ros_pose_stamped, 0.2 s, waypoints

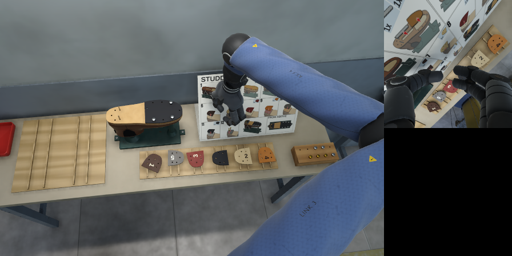R 723 -526 957, 0 0 -100, -84 -55 0, 19, tips 0 -21 159, 15 20 160, -15 20 160. Base. Camera 197 -320 1898, 45 -7 -89, -12 -99 2
pose: {position: {x: 0.7228, y: -0.5260, z: 0.9570}, orientation: {x: -0.879, y: 0.476, z: 0.000, w: 0.002}}
gripper: {position: 0.0189}
thumb: {thumb_x: 0.0000, thumb_y: -0.0214, thumb_z: 0.1587}
index: {index_x: 0.0152, index_y: 0.0199, index_z: 0.1599}
middle: {middle_x: -0.0152, middle_y: 0.0201, middle_z: 0.1602}
base: {forward: 0.0000, left: 0.0000, turn_left: 0.000}

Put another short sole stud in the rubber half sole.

pose: {position: {x: 0.7035, y: -0.5793, z: 0.9452}, orientation: {x: -0.855, y: 0.518, z: -0.001, w: -0.002}}
thumb: {thumb_x: 0.0000, thumb_y: -0.0211, thumb_z: 0.1587}
index: {index_x: 0.0152, index_y: 0.0205, index_z: 0.1599}
middle: {middle_x: -0.0152, middle_y: 0.0205, middle_z: 0.1608}
